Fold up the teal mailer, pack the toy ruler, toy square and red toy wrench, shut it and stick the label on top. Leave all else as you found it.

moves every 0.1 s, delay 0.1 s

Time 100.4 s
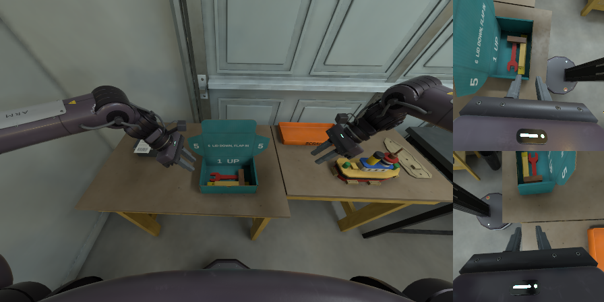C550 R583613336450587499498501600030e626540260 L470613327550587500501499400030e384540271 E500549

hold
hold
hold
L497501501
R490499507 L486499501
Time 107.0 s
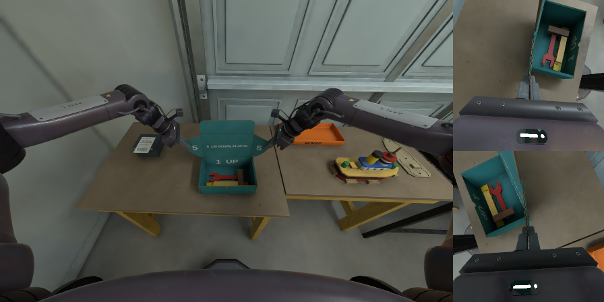C549 R542626361455587519539500592002e610548286 L458626362548587511524500403002e394547287 E500549

R487501483504537501500 L508500484500466499500
R485502482506536502500 L511500482501463499500
R484503483507536503500 L513501481503463499500
R483505485509536504500 L515503482504463498500
R483507486510535504500e478508525 L516504484505464497500e510504513
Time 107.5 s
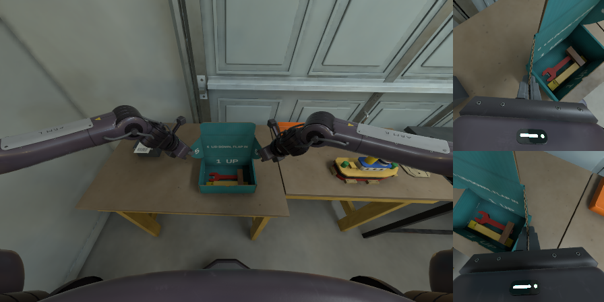C549 R535628353477583551589497545002e615552280 L463627354531585543578504438003e384552277 E500549

R484509487513532505500e472511529 L517505485506464496500
R486512487516527506500 L517506487507465495500
R490515488518517505500 L516506489508471494500
R494518487518508504500 L513506491509477495500
R496519486516503503500 L511506490509482495500
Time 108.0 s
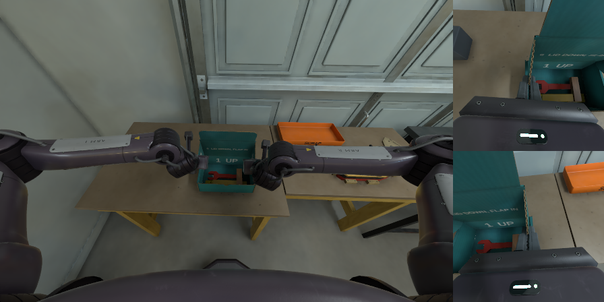C549 R528631347500562579600502498003e603560292 L471630347501574567600503495003e396556289 E500549

R499519488513500500500 L508506491510489496505
R502518492511498498500 L504507492511495497500
R503518494510497497500 L501508492511498498500
R503518495510498496500e448502520 L501508492511498498500
R502514496507498497500e466516513 L502510491513499500500
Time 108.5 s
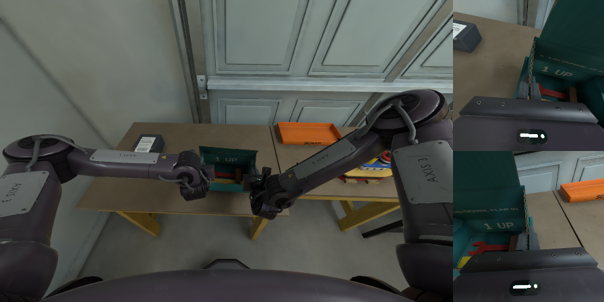C549 R529638343499536593600504500002e583545304 L473635344493557582599497510003e406565295 E500549

L501513491516502502500
L500514491518504503500e539487520
L500509494516503503500e534497514
Le516504506
hold
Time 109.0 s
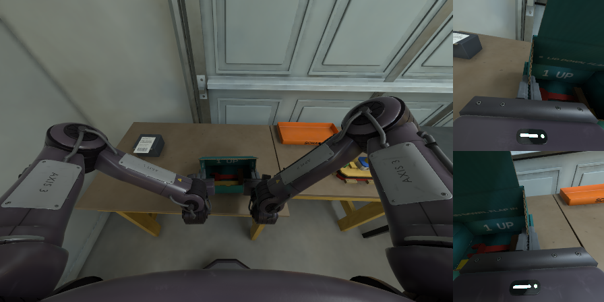C549 R529641342498532595600502501002e574550306 L473641340495534594600497506003e418563301 E500549

L498500498502500500500
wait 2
L501500499501500500512
hold
L500500499
hold
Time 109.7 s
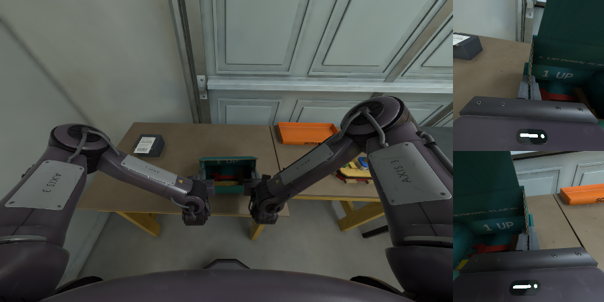C549 R529641342498532595600502501002e574550306 L473641340495533594600497506002e419563302 E500549

hold
hold
L500499498
L500498491495500500500
L501497480487500500500
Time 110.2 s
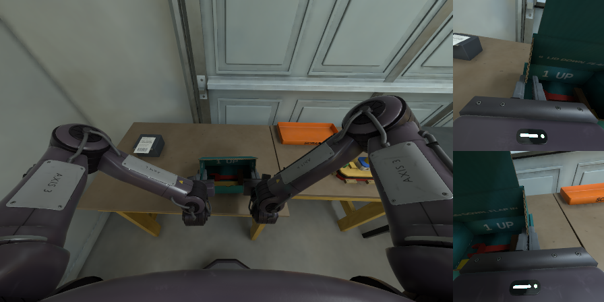C549 R529641342498533594600502501002e574549306 L473641340495533594600497506014e419563302 E500549

R500500499 L498493476480500497500
R501500499 L494487478476499492500
L488479487474498487500
R501500499 L483473496472496483500e453477466
L482467501471495480500e456472462
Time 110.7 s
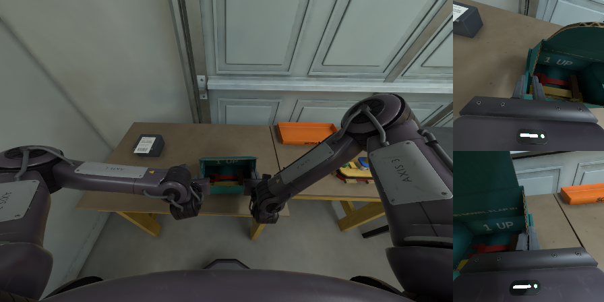C549 R529641342497533594600503502002e573548306 L470636331500565576599489510015e397566289 E500549

R506501501 L478466501471494479500e462473460
L474465502472492480500e471476466
L484464503471491478500e484484478
L491467506471487478540e494490492
L499473510473482480540e503494506
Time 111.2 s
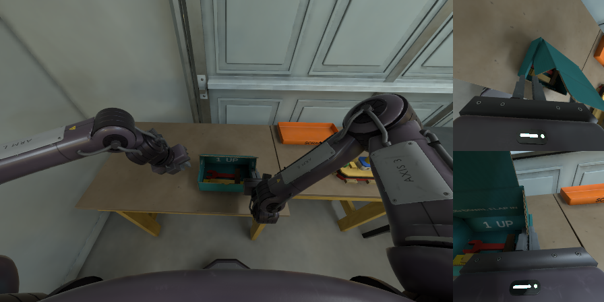C549 R530641342498533594600502501002e575549306 L460619332526591533586462535014e380553270 E500549

L505481513474478483540e508497515
L511485515475475485540
L514488516476473486540
L516490517477472488500
L518492517478472489500
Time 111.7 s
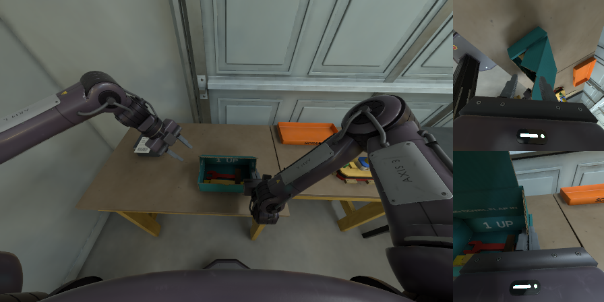C549 R530641342498532595600502501002e574549306 L463608339550587506547467582053e384552276 E500549

L523492517478472489500
L533494513481475490500
L548497507487483493500
L559501501493491497500
L564504496497496499500e530505526
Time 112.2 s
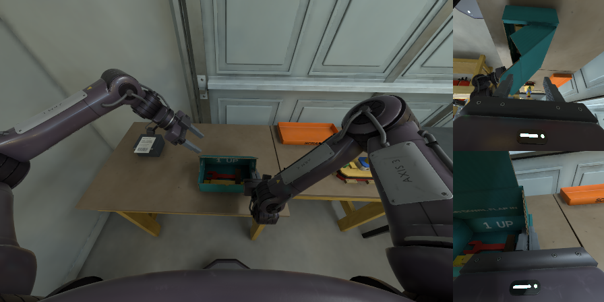C549 R530641342498533595600501501002e575549306 L479605347564577502500498600064e392557285 E500549

L553504495
L526502496
L505500498
L498499499
hold
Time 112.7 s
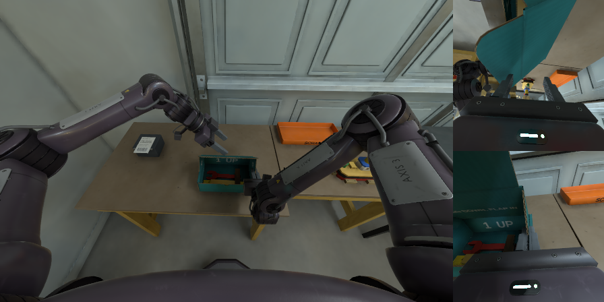C549 R529641342498532595600502502002e574549306 L499607346564577502496501600064e401559293 E500549

hold
L504511489
L506523479
L504528480
L502529486499500500500
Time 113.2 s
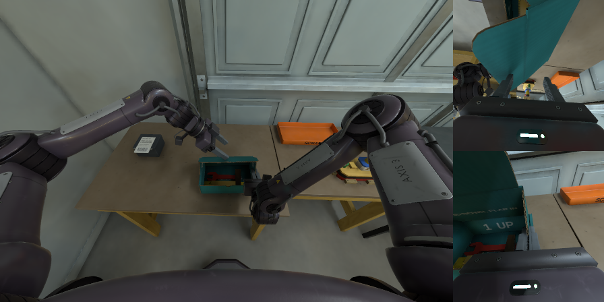C549 R530641342498532595600502501002e574549306 L500611342565576502496500600064e399562291 E500549

L501530496495500500500
L501528503492500501495
L501520505499500501500
L501512504509500501500
L499507502515500501500
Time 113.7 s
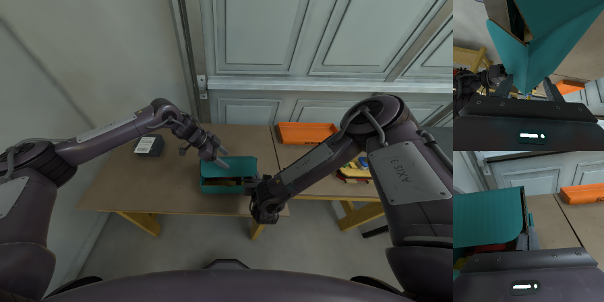C549 R530641342498533595600502501002e573549306 L500623341565576497497507600065e401567291 E500549

L499505502516500501495
L499505503517500501500
L500505505517499501495
L499504505517499501500
L500502505517500501495e492502492
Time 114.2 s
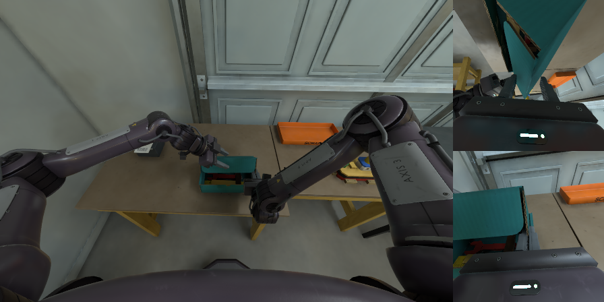C549 R530641342499534594600501501002e575549306 L500626343564575518497479598050e395569286 E500549

L500502505517500501500e492502492
L500500506518499501495
L499500506518499501500
R498499497501499502512 L499499505516500500495
L499499504510500500500
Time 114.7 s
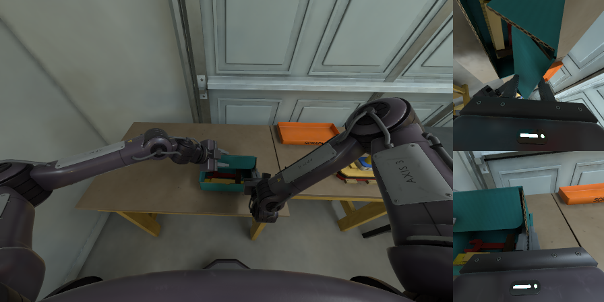C549 R530641343500534594600500500002e576550305 L500626345563566540497450587040e391571281 E500549

R498499496 L499499503504499500495
hold
L500500501501499501495
hold
R500499496500499501500 L500500498500500500495
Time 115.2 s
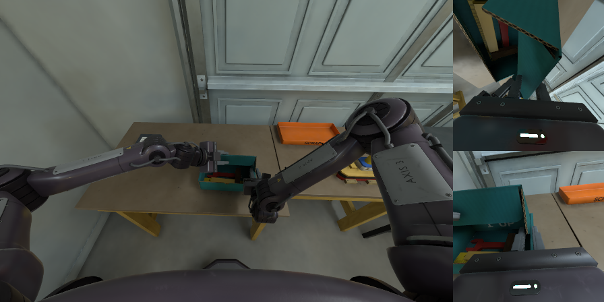C549 R530641342500534594600501500014e576550305 L500626347563563546497443582027e390573279 E500549

R501498488493500500500
R502497479486500500500 L501501498501500500495
R503495476483500501500 L501505495505500501500
R505495480482500503500 L501509491509501501495
R511495489483501506500 L502511489511501501500
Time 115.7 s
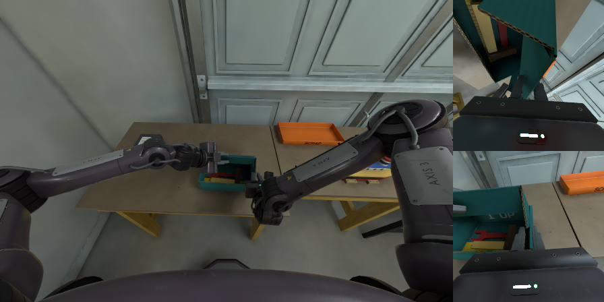C549 R530640335499549587600502500014e588549301 L500626346563561549496440580020e389573278 E500549

R515494498484502508500e524464480 L501513489510500500515
R517493502485502509500e534473471 L497520486501499501500
R518494501485503510500e541489464 L497524483492499501530
R517494501485503511500e540501462 L500522483490500501500
R516494501485502510500e535507463 L501520485491500501500
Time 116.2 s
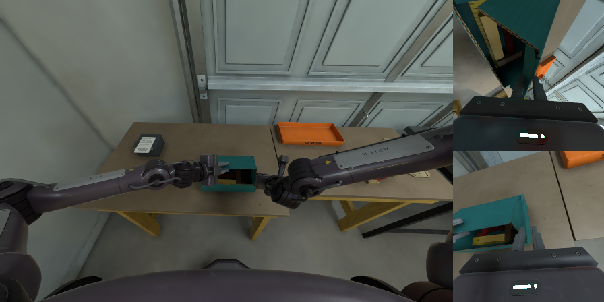C549 R538637333492573568599516494014e607538287 L500634340563557553497434575026e387578274 E500549

R516493501485502510500e527509468 L500513490495500500500
R516493501485502510500e521510472
R515493501485502510500e516510477
R515493500485502510500e512509481
R516492500485502510500e507506487
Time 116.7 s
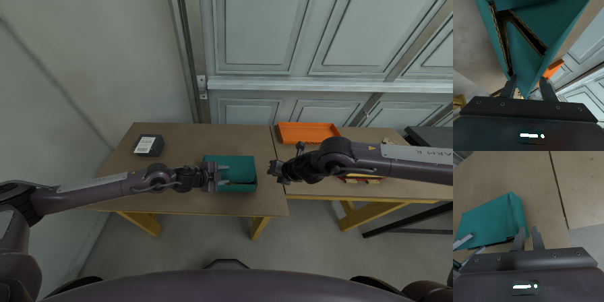C549 R546634334479586546593532484014e622543269 L500639336563561548497440580047e387579274 E500549

R514493499486502509500
R508495499491502505500
hold
hold
R499499499500500500500
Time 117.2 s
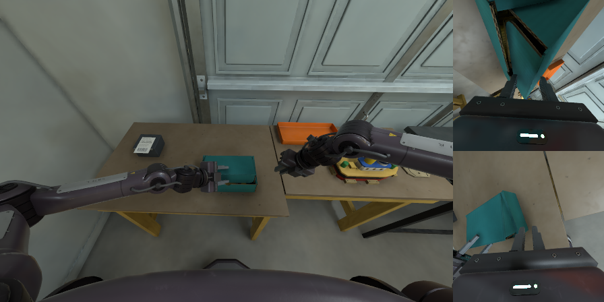C549 R552631335469591529588539474014e624545265 L500640336563561548497440580047e387579274 E500549

hold
hold
L501500499494501500500
L501500500489502500500
L502499501488502500500
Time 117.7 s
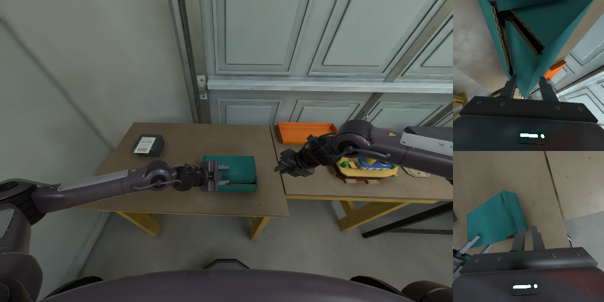C549 R552631335469591529588539473014e624545265 L501640336563564544498445583047e388579275 E500549

L502500500488502500509
L501500499486502500500
L500500497484501500500
L500500496483500501500
L500500495484500501513
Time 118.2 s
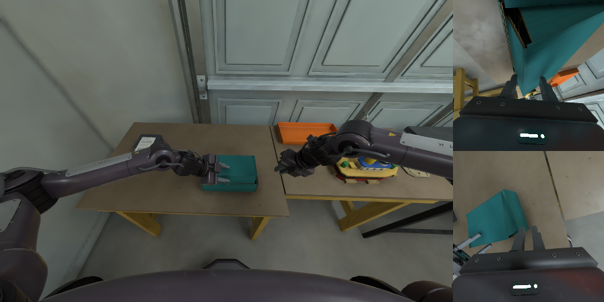C549 R552631335469591529588538474014e624544265 L501640335565572524500468595051e391576280 E500549

L500500496486500500500e510495512
L500502496488500500500
L500503496489500500500
L499504496488500500500
L499508496487501500500
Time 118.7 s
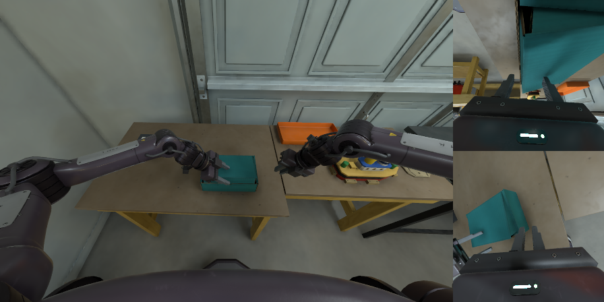C549 R552631334469591529588539474014e624544264 L501640334565576506500492600060e396574286 E500549

L499512496487501500500
L500512497492500501500
L500510498497500501500
L499508498499500500500
L499508498499500500500
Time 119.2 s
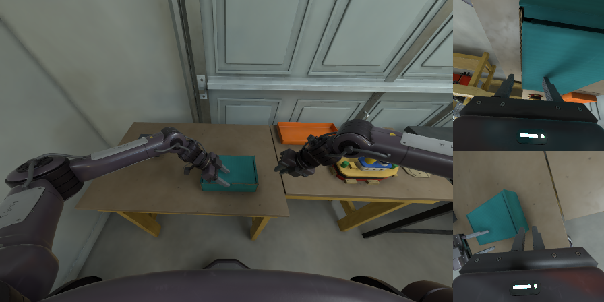C549 R552631334469591529588539473014e624544264 L501645333564576494500507600060e401576289 E500549

L499505498499500500500
L500503499
hold
hold
L490479499
L478458501501499501495
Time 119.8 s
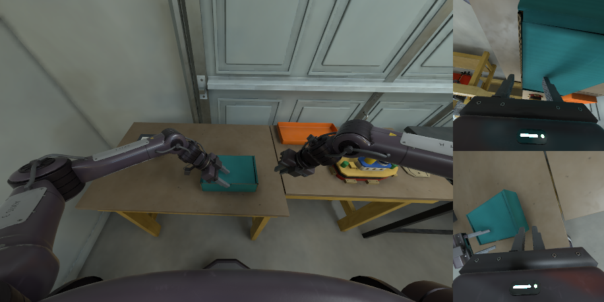C549 R552631335469591529588539474014e624544265 L501646333565576494500508600060e401576289 E500549

L463458508507498504500
L450474511513497507500e471477480
L443489515517495508500e470481474
L440499518519494509495
L438503520519494510500
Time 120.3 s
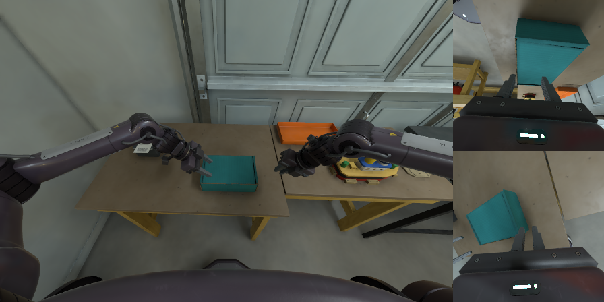C549 R552631334469591529588539474014e624544264 L480631338557581510495491600055e387566279 E500549

L439503520520494511495
R500500499 L439503519520494511500
L439502519520494511495
L439501519520493510500
L439501518520493510495
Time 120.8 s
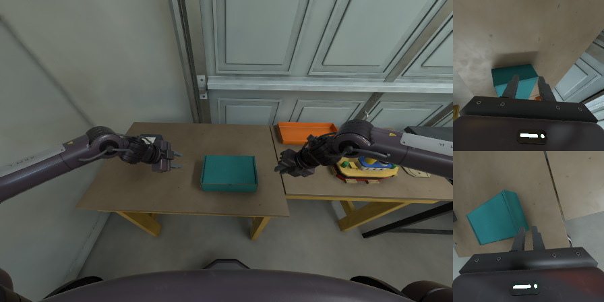C549 R552631334469591529588539474014e624544265 L446633349537581546490454588041e375562259 E500549

L438501518520494511500
L439500518520494511496
L439500518520494510500
L439499518521494510500
L439499517521494510500
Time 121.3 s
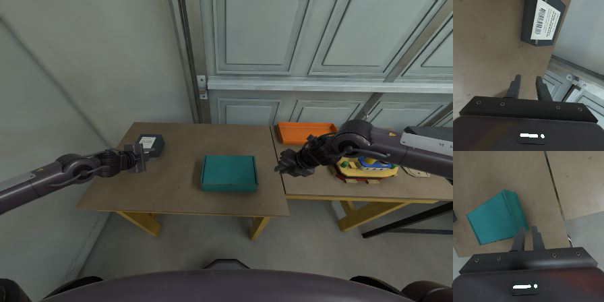C549 R552631335469591529588538474014e625544265 L416634358517565574493426567032e370559243 E500549

L444498515519494510500
L466498509512496506500
hold
L501499500
hold
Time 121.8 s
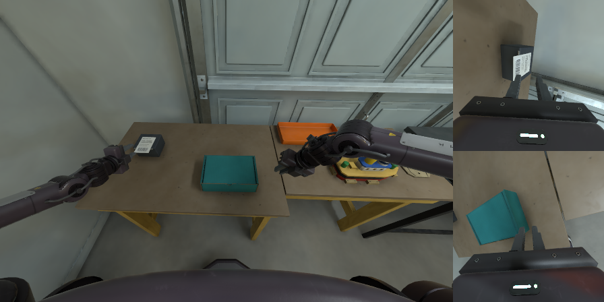C549 R552631335469591529588538473014e625544265 L390633365501542591500409542032e371561241 E500549

L502502500
L501515505500501500500
L500530511500502500500e507516525
L501532515500502500500
L501525517501502500500
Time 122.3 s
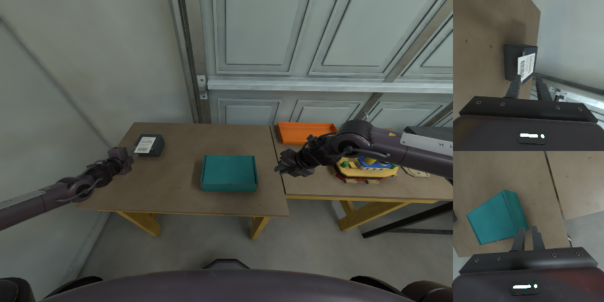C549 R552631335469591529588538474014e624545265 L389641368503543590501410543032e372565247 E500549

L502516514
L502505512
L501500511
L501499510
L501499507
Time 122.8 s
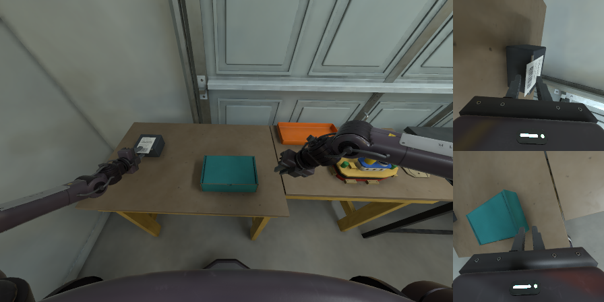C549 R552632334469591529588538474014e625545265 L390649376505542591502409542032e375571255 E500549

hold
hold
L500498498500500500495
hold
hold
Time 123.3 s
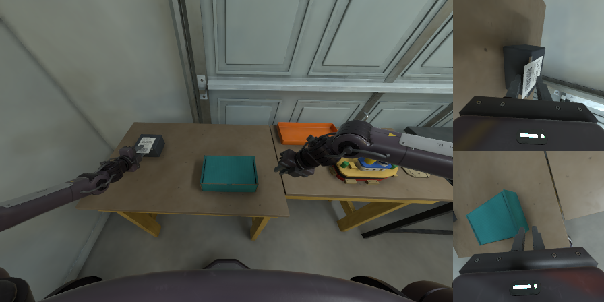C549 R552632334469591529588538474014e625545265 L390649378505542591502409542032e376572256 E500549

hold
L500499499500500500495
hold
L501498499500500500495
hold
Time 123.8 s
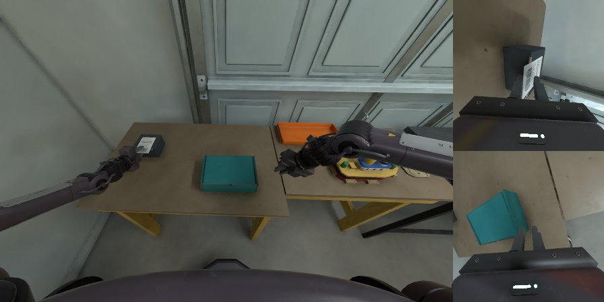C549 R552632335469591529588538474014e625545265 L390649378505542591501409542022e376572256 E500549

L500499499500500500495
hold
L501499499500500501497
hold
L501499499500500500497
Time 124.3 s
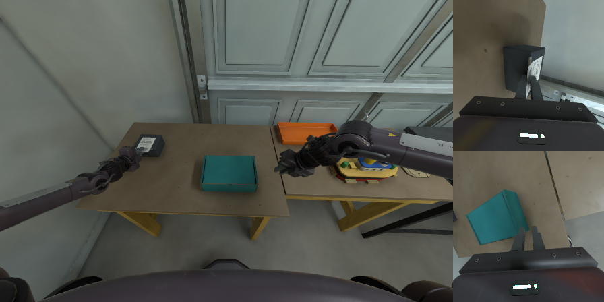C549 R552632335469591529588538474014e625545265 L390649378504542590502409542007e376572256 E500549

hold
L500504497
hold
hold
hold
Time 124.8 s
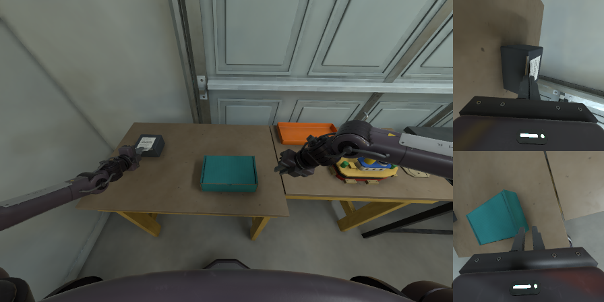C549 R552632335469591529588538474014e624545265 L390647379504541591502409541000e376572256 E500549

hold
hold
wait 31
L500501498
L500499498
hold
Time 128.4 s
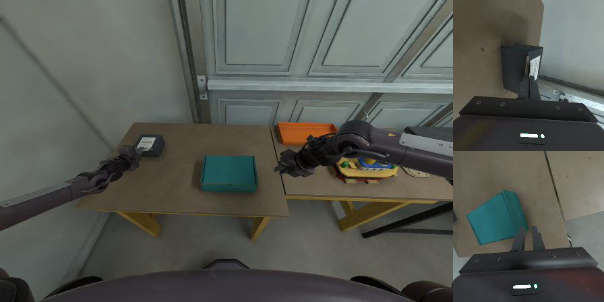C549 R552632335469591529588538474014e624545265 L390647378504542591502409542000e376572256 E500549

hold
hold
L500494492
L500487485
L500476479
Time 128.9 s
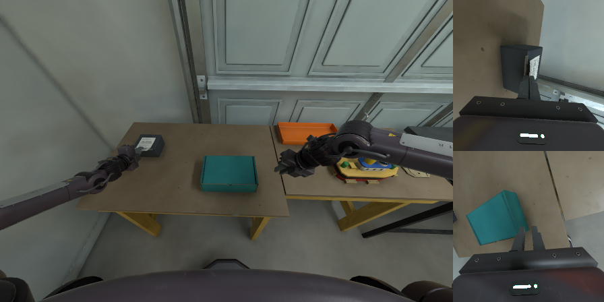C550 R552632334469591529588538473014e625545264 L390646376504542590502409542000e375571254 E500549

L502465480500501500500
L512458482500505500500
L527457485500511500500
L548473487500519500500
L564490489500525500500
